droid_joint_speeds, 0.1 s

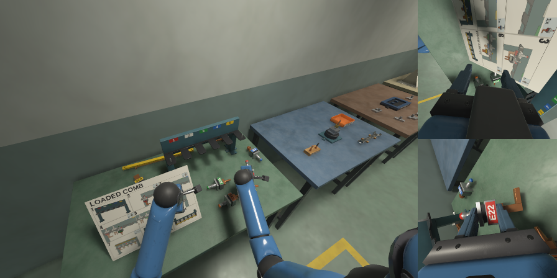R joints -3 9 93 -29 -67 -76, 623 -293 128, 57 -43 -70, -78 -1 -63, 42. L joints -24 3 128 -6 -109 113, 461 73 216, 38 -6 -92, 93 5 38, 68. Torso joints 801. Base. Head -6 42. Camera 116 -10 874, 73 -8 -67, -11 -99 0

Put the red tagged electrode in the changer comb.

[-0.24, -0.25, 0.21, -0.32, 0.54, 0.54, 0.66, -0.14, 0.44, -0.25, -0.10, -0.10, -0.62, 0.28, 0.000, 0.000, 0.000, 0.00, 0.00, 0.00]
